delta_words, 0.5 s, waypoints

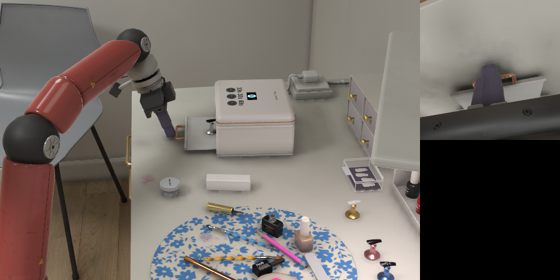R -107 734 1335, 31 95 1, -2 0 100, 0. Camera 752, -1 50 87, 100 2 0

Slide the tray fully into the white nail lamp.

R right 59 away 1 tipaway 0 open 1
